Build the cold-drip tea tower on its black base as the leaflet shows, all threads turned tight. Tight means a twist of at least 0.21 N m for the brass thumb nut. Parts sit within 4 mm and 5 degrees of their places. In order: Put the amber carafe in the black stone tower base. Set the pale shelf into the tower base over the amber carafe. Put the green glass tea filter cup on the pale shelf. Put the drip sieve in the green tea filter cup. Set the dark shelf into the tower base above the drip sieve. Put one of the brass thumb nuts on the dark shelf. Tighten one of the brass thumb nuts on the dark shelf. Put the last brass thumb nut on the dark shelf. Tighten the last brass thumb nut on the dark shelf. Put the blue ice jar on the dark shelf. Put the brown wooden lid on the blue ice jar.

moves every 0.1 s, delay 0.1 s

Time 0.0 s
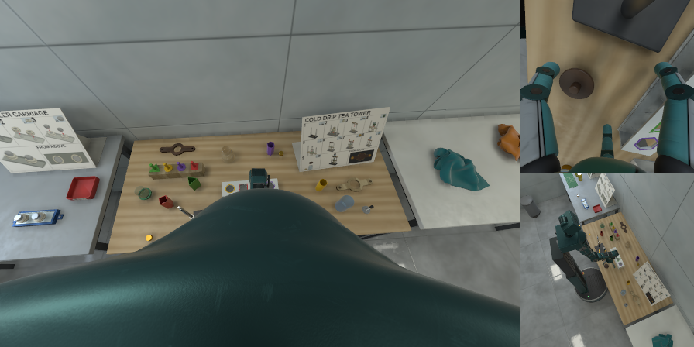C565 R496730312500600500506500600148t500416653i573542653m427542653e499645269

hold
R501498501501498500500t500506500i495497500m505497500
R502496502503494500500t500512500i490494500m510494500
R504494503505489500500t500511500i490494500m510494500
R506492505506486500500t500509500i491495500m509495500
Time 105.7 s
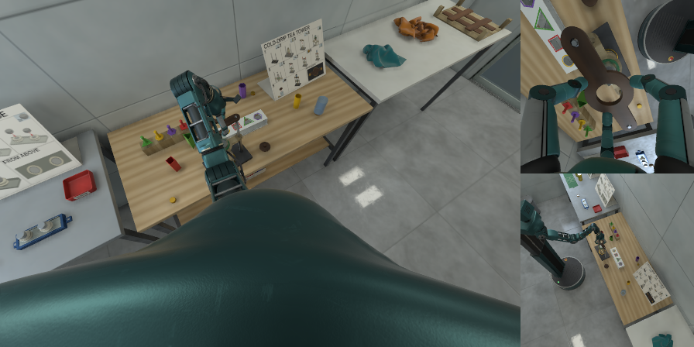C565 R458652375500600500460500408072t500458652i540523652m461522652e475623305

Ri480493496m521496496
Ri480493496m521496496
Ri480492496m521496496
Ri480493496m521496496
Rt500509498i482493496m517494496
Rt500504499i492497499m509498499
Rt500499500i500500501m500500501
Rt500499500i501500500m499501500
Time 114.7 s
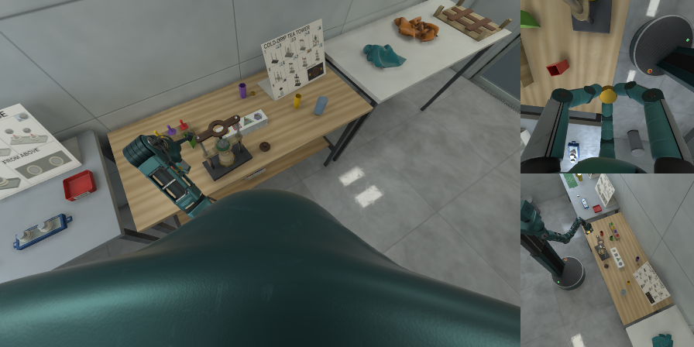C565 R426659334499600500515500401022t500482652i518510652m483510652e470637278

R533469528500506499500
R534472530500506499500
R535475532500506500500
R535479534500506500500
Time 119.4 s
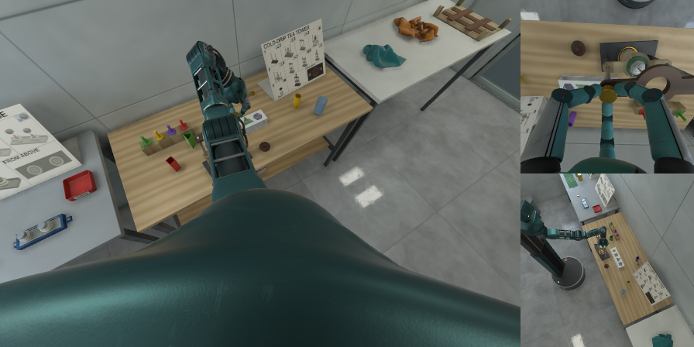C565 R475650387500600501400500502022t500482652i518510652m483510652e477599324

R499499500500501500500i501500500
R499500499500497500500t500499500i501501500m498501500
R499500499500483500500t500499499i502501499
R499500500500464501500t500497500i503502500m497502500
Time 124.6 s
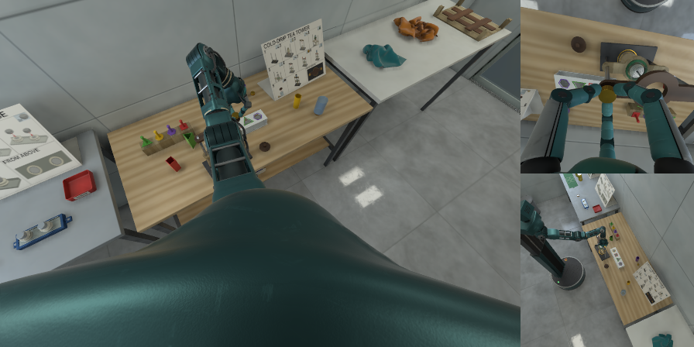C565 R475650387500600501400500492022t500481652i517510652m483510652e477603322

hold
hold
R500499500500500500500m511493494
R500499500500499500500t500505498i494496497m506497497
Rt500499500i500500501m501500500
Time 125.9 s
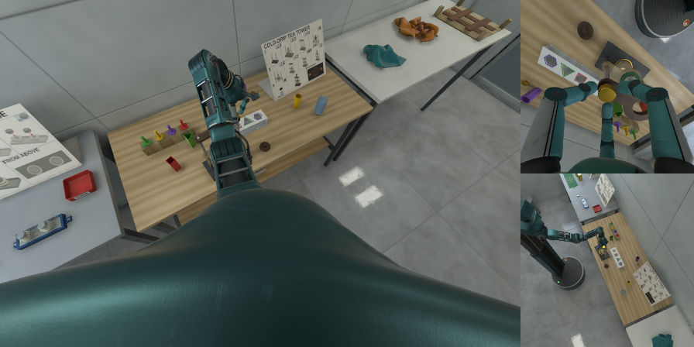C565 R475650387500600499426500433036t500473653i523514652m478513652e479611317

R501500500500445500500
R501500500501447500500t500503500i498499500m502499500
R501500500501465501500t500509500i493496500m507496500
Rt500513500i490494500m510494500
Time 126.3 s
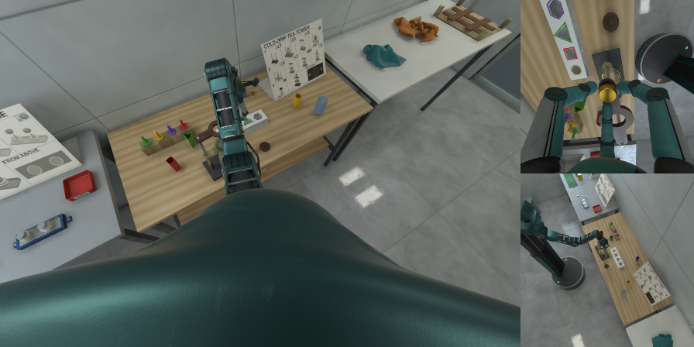C565 R475649387501600500493500400035t500475653i523513653m478513652e485620311

Rt500506500
Rt500503498i496498498m503498498
Rt500507495i491495494m508495495
R500501500499503500500t500509495i489493493m510494494
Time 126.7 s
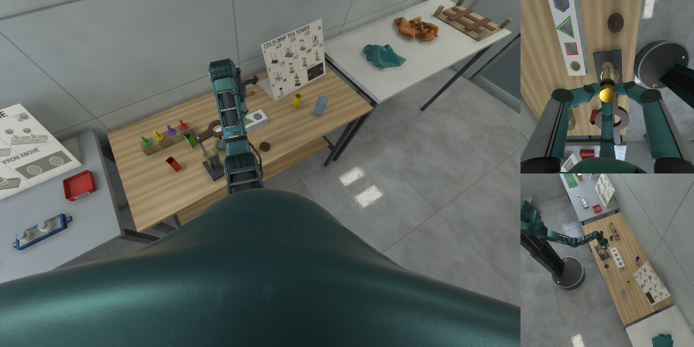C565 R475649387500600500497500400024t500480653i518510653m483510653e487620311

R500500500499521500500t500507496i492495495m507496496
R500500499500542500500
R500500499500553499500t500507497i492495496m508495496
R499499500500556499500t500509496i491494495m509495495
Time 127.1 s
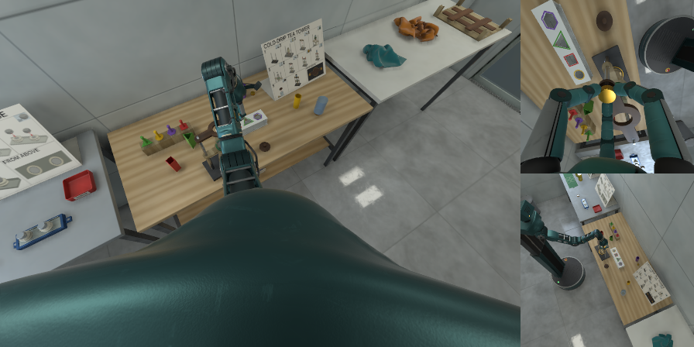C565 R475650387499600500459499409023t500480652i517510652m483510652e484619312

R499499500500556499500t500510496i489493495m510494495
R499499500500556499500m511493495
R499499500500554499500i489493494m510494495
R499499500500552500500t500509496i490493495m509494495
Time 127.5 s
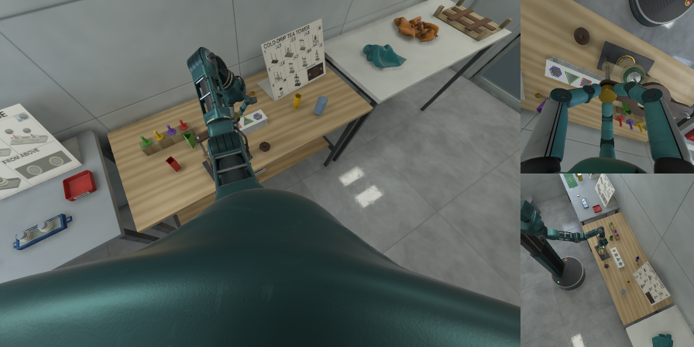C565 R475650387500600500406500467022t500481652i517510652m483510651e478608318

R500499500500536500500t500504498i495497498m504497498
Rt500499500i501500500m499500500
R500499500499502500500
R500499500499498500500t500499500i501501500m499501500
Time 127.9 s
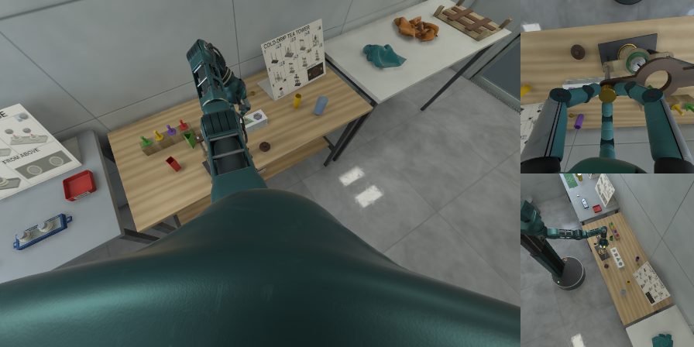C565 R475650387500600501400500507025t500479652i519511652m482510652e477596325

R499500500500483500500t500498500i502501500m498501500
R499500500500463500500t500496500i503502500m497502500
R500500499500450500500t500495500i504502500m496502500
R501500499500446500500
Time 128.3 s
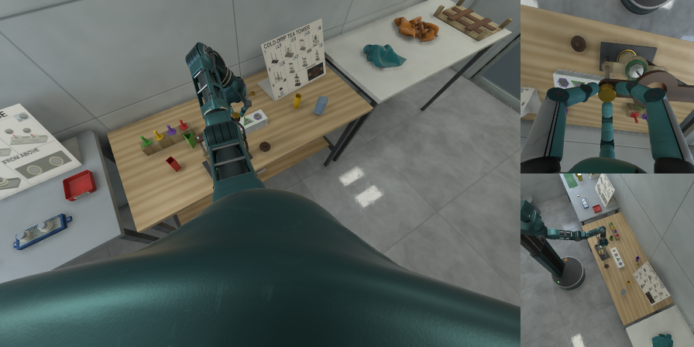C565 R475649387500600500404500473031t500476652i521512652m480512652e477602322

R501501499500445500500m497502500
R501500499500445500500m498501501
R501500500500445500500
R501500500500445500500
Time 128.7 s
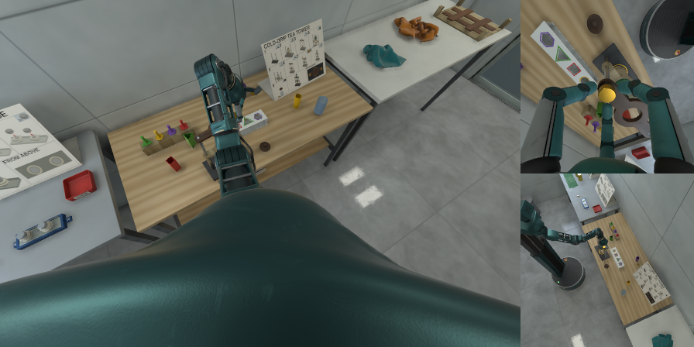C565 R475649387500600499453500412037t500473652i523514652m477514652e482616314

R501500500501459500500t500506500i495497500m505497500
R501500500501481501500t500511500i490494500m510494500
Rt500512500i490494500m511494500
Rt500502499i497498499m503498499
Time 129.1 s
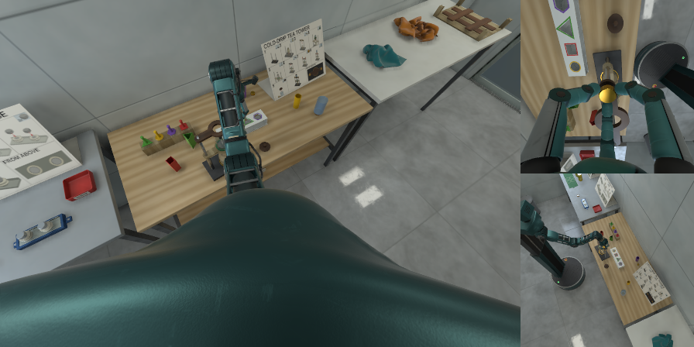C565 R475649387500600500498500400025t500480653i518511653m482511653e487620311

Rt500503497i494496496m506496496
Rt500508495i489494493m511494493
R500501500500515500500t500510495i487493493m513493493
R500500500499536500500
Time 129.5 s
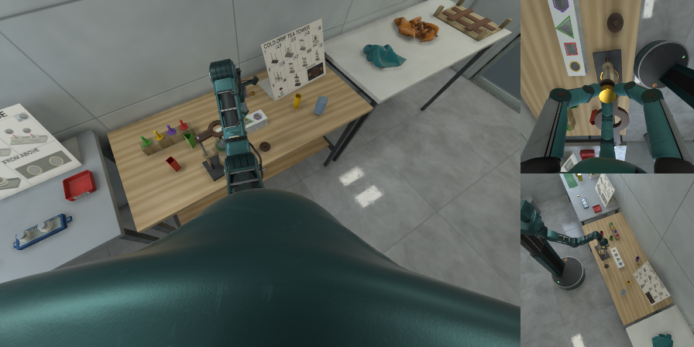C565 R475650387500600500495500400023t500481652i517510652m483510652e487620311

R499500500499551500500
R499500500500556499500
R499499500500556499500
R499499500500556499500
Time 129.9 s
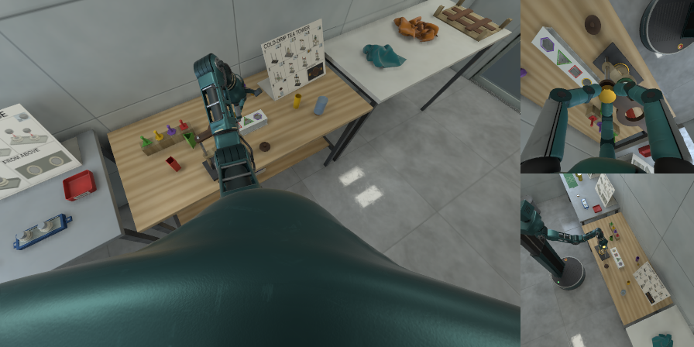C565 R475650387499600500430499428022t500481651i517510652m483510652e481615314

R499499500500555499500
R499499500500552499500
R499499500500541500500t500505498i493496497m507496497
R500499500500521500500t500501500i499500500m501500500
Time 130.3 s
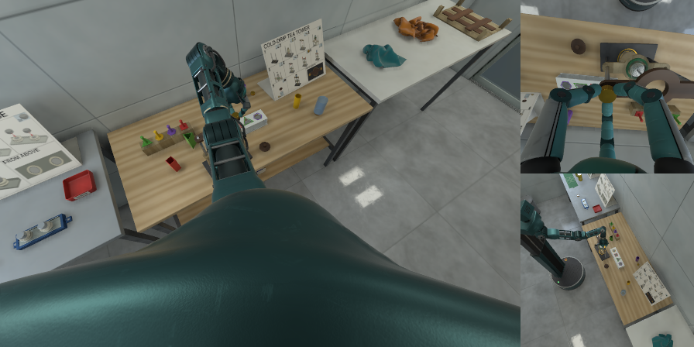C565 R475650387500600500400500496022t500481651i517510652m483510652e477601322

Rt500499500i501500500m499500500
R500500500499499500500t500499500i501501500m499501500
R499500500499488500500t500498499i501501499m498501499
R499500500500469500500t500498500i502501500m498501500
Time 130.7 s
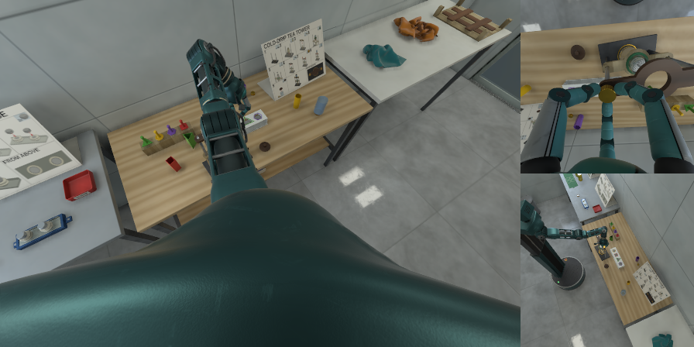C565 R475650387500600500400500505026t500479652i519511652m481511652e477596325

R500500500500454500500t500495500i504502500m495503500
R501500499500447500500t500495500
R501500499500445500500t500497500
R501501499500445500500i502501500
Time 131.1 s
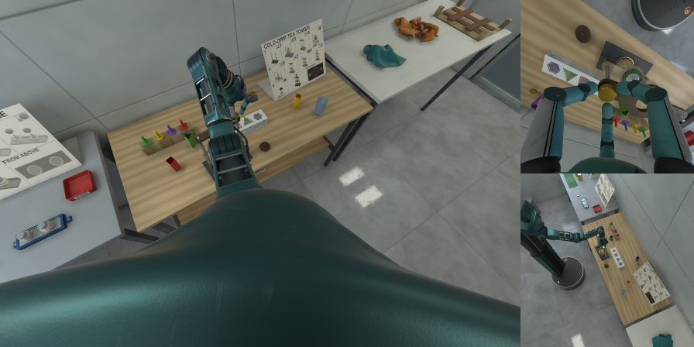C565 R475649387500600500418500442036t500473652i522513652m477513652e479609318

R501500500500445500500
R500500500500445500500
R501500500501453500500t500503500i497498500m503498500
R501500500501473501500t500508500i491495500m508495500
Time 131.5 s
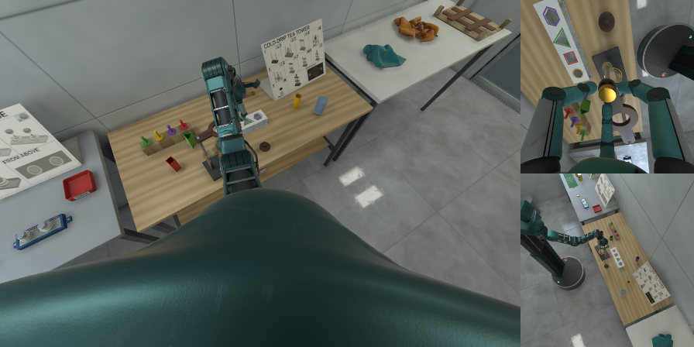C565 R475650387501600500483500401037t500473652i524514652m476514652e484619312

R501500500500492501500t500510500i490494500m510494500
Rt500510501i491495500m509495500
Rt500500499i497499498m502499498
Rt500503497i493496495m507496495
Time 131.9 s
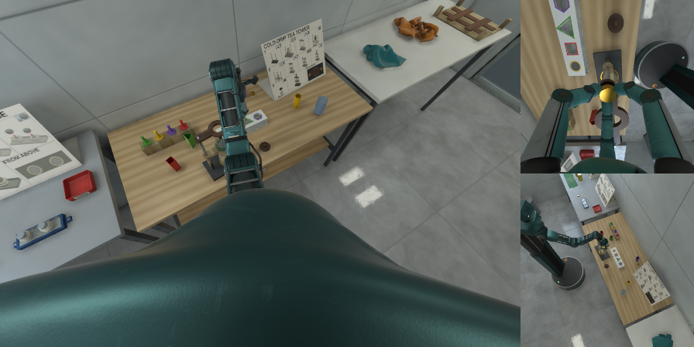C565 R475649387500600500498500400024t500481654i518510654m482510654e487620311

R500502500499509500500t500507495i488493492m512493492
R500501500499530500500t500508496
R500500500500548500500
R499500500500555499500
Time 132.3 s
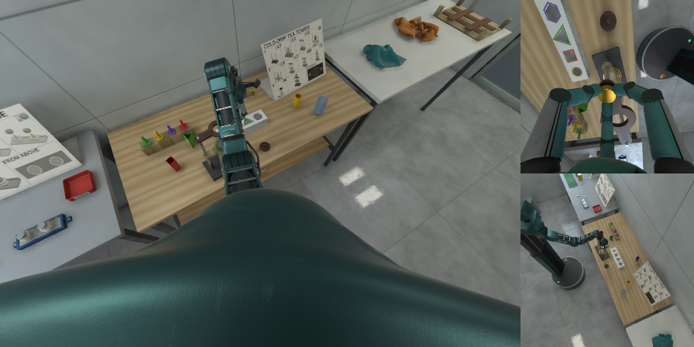C565 R475650387499600499470499405022t500481651i517510652m483510652e485619311

R499500500500555499500
R499499500500556499500
R499499500500555500500
R499499500500553500500
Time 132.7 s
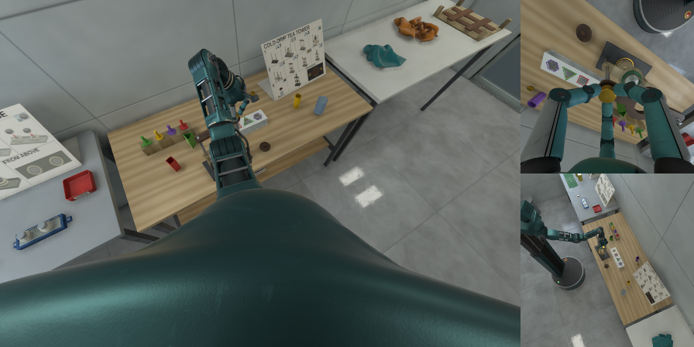C565 R475650387500600500410500456022t500480651i517510652m483510651e479611317

R499499500500547500500
R500499500499528499500
R500499500499510500500
hold
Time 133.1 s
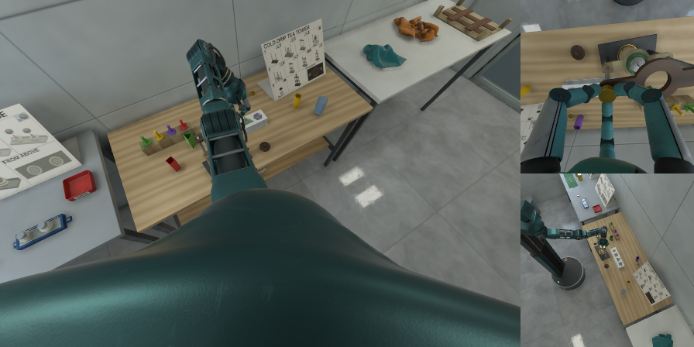C565 R475650387500600500400500508022t500480651i517510652m483510651e477596325

hold
R500499500500500500500
Ri490494495m510494495
Rt500503499i495497498m505497498
R500499500500499500500t500499500i500500501m500500501
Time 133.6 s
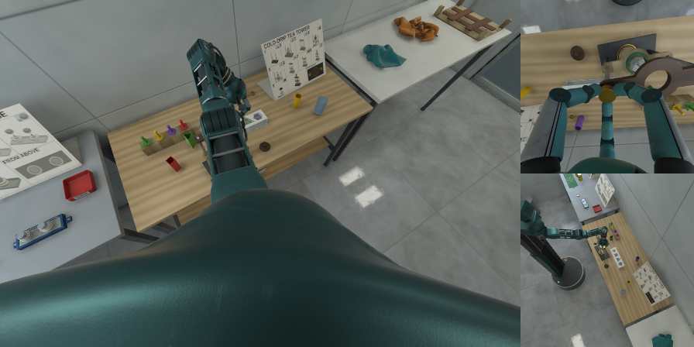C565 R475650387500600500400500508022t500480651i517510652m483510652e477595325

R500500500500498500500i501500500m499500500
R500500500500497500500t500499499i501501499m499501499
R499500500500485500500t500498500i501501499m498501499
R499500500500466500500t500497500i503501500m497502500
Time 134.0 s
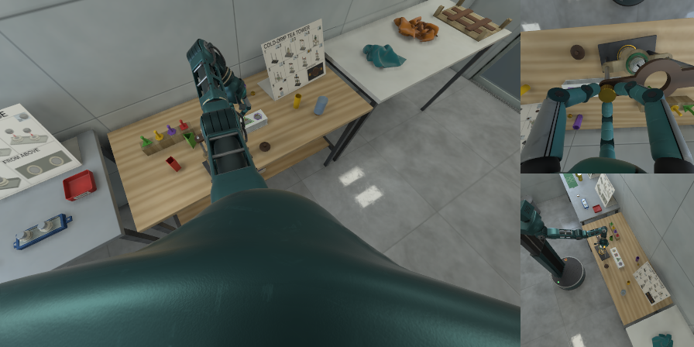C565 R475649387500600500400500504027t500478651i519511652m481511652e477595325

R500501499500452500500t500497500
R501501499500446500500i502501500m498501500
R501500499500445500500t500498500i502501500m498501500
R501500500500445500500t500498501i502501500m498501500
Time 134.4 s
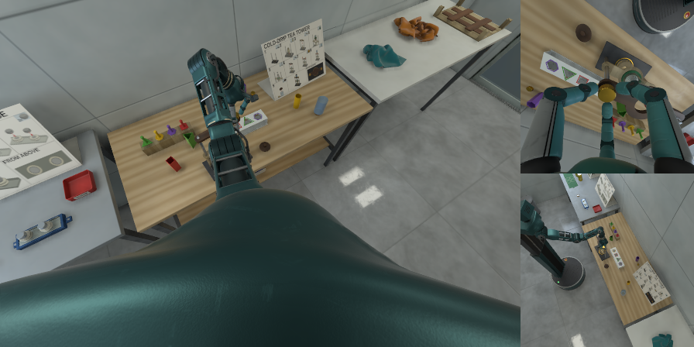C565 R475650387500600499421500439033t500475651i521512652m479512652e479610317

R501500500501445500500m498501501
R501500500501445501500
R501500500500457501500t500504500i496498500m504498500
R501500500500479500500t500510500i491495500m509495500
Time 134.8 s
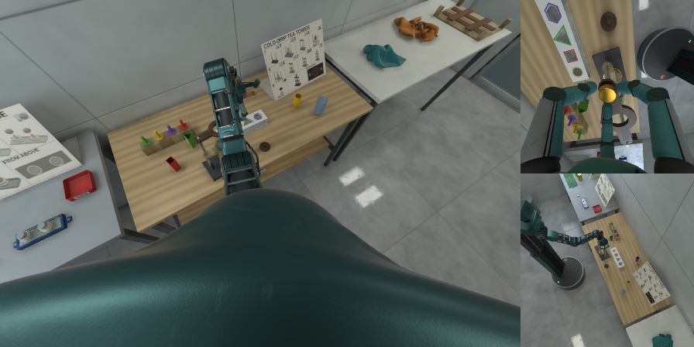C565 R475650387500600500487500401037t500473652i523513652m477513653e485620311

Rt500512500i490494500m510494500
Rt500501499i498499499m502499499
Rt500502497i495497496m506497496
Rt500507495i489494493m511494493
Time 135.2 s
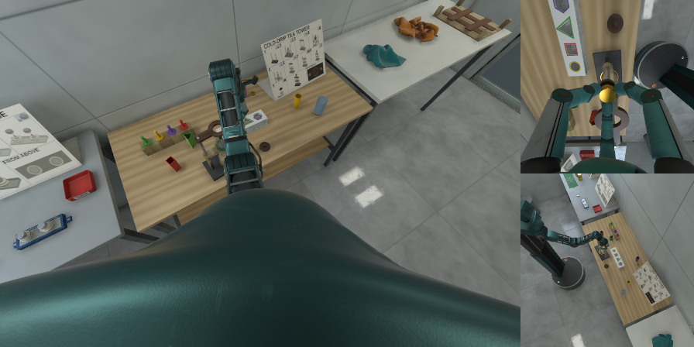C565 R475649387500600500497500400025t500479653i518510653m482510653e487620311

R500500500500513500500t500510496i488493494m512493494
R500500500500534500500
R499499500500550500500t500508497m512493494
R499499500500555500500
